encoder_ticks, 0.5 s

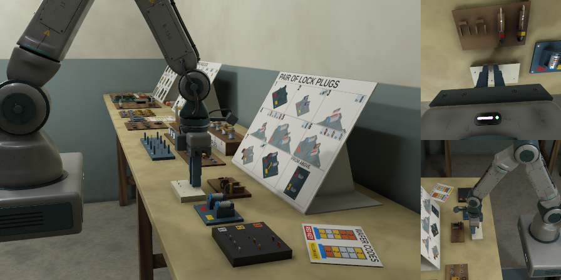R joints -3 23 -10 131 10 26 -16, 426 -38 27, 0 1 -100, 1 -100 -1, 12. Torso joints 502. Camera 205 -948 331, 27 94 -22, 96 -27 0
2017,2309,1932,3543,2162,2348,1864,12,502

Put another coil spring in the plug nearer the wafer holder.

2017,2309,1932,3543,2162,2348,1865,0,502
